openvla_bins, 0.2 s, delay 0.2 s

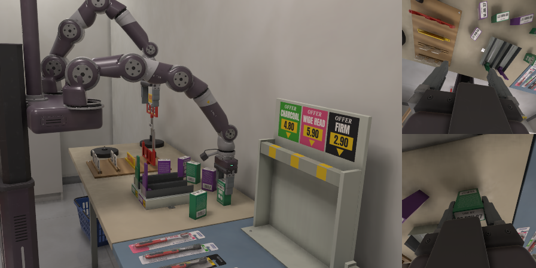R 90 210 1438, -4 98 21, 44 21 -87, 60. L -221 -137 1618, -3 98 21, 55 20 -81, 94. Base. Camera 570, 3 -98 -21

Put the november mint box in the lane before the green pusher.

128 98 123 127 115 125 155 128 128 128 128 128 128 255 128 128 128
